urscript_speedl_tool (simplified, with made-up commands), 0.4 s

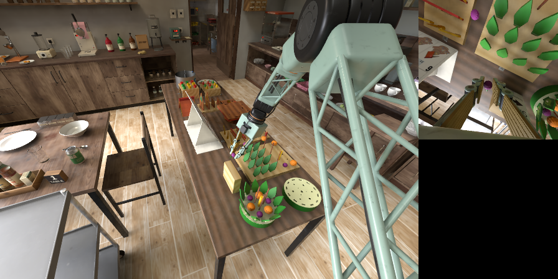R 153 692 703, -30 95 -1, 58 17 -80, 26. Base. Camera 788, 0 64 77, 100 0 0

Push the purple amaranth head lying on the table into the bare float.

speedl(in_tool([0.037, 0.112, -0.084, 0.24, -0.18, -0.97]), a=5)
rq_move(220)
set_base([0.000, 0.000, 0.000])
